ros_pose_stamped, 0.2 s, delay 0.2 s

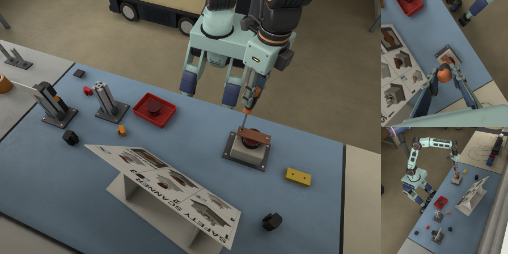R 485 239 1098, 1 0 -100, -92 38 -1, 31. Base. Camera 922 234 1573, -49 -20 -84, -37 93 0
pose: {position: {x: 0.4854, y: 0.2387, z: 1.0979}, orientation: {x: -0.555, y: 0.832, z: -0.002, w: 0.005}}
gripper: {position: 0.0315}
base: {forward: 0.0000, left: 0.0000, turn_left: 0.000}

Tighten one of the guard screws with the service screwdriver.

pose: {position: {x: 0.4847, y: 0.2436, z: 1.0949}, orientation: {x: -0.145, y: 0.989, z: -0.001, w: 0.002}}
gripper: {position: 0.0004}
base: {forward: 0.0001, left: 0.0000, turn_left: 0.000}
